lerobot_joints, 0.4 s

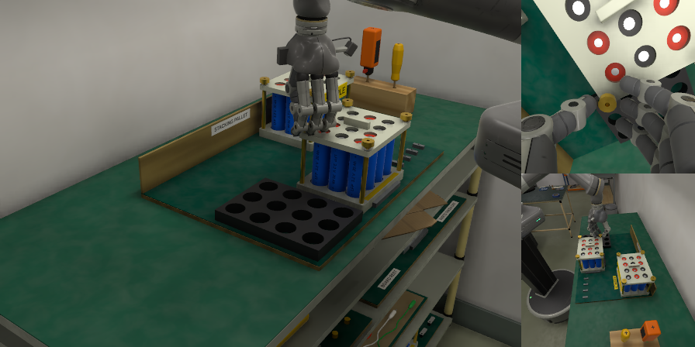R joints -79 73 -82 110 50 92 131, 530 205 175, 0 0 -100, -99 14 0, 30, tips 0 -27 176, 30 22 177, 0 26 178, -30 22 177. Torso joints 838. Base. Camera -394 843 623, 77 -45 -45, -50 -87 2
{"j1.pos": -78.5, "j2.pos": 73.3, "j3.pos": -82.2, "j4.pos": 110.1, "j5.pos": 49.6, "j6.pos": 92.1, "j7.pos": 131.5, "grip.pos": 19, "thumb_x.pos": 0.0, "thumb_y.pos": -27.3, "thumb_z.pos": 175.8, "index_x.pos": 30.3, "index_y.pos": 22.3, "index_z.pos": 177.0, "middle_x.pos": 0.0, "middle_y.pos": 25.6, "middle_z.pos": 178.2, "ring_x.pos": -30.3, "ring_y.pos": 22.3, "ring_z.pos": 177.3, "t1.pos": 837.6, "forward.pos": 0.0, "left.pos": 0.0, "turn_left.pos": 0.0}

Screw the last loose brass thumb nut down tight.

{"j1.pos": -78.4, "j2.pos": 71.0, "j3.pos": -81.9, "j4.pos": 110.1, "j5.pos": 47.3, "j6.pos": 91.4, "j7.pos": 126.7, "grip.pos": 21, "thumb_x.pos": 0.0, "thumb_y.pos": -28.6, "thumb_z.pos": 176.1, "index_x.pos": 30.3, "index_y.pos": 24.9, "index_z.pos": 177.8, "middle_x.pos": 0.0, "middle_y.pos": 26.5, "middle_z.pos": 178.7, "ring_x.pos": -30.3, "ring_y.pos": 24.9, "ring_z.pos": 178.1, "t1.pos": 837.6, "forward.pos": 0.1, "left.pos": 0.0, "turn_left.pos": 0.0}
